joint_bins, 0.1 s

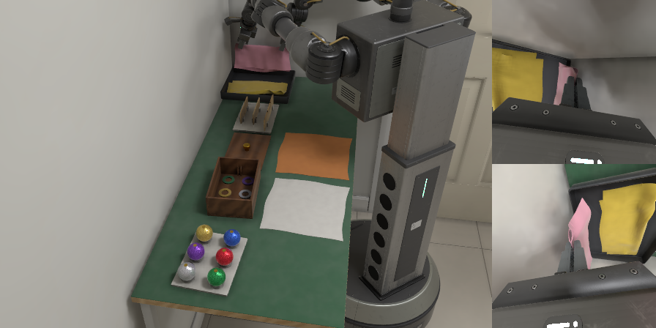R joints 99 -7 -109 61 -65 -8 107, 687 23 161, 47 3 -88, -71 61 -35, 3. L joints 96 -1 -122 33 -55 11 6, 804 161 160, 47 4 -88, 71 -61 35, 3. Torso joints 705. Base. Camera -1067 1119 1120, 71 -36 -61, -48 -88 -4

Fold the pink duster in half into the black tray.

125 128 127 129 130 124 128 15 125 127 127 125 130 128 128 14 128 128 128 128
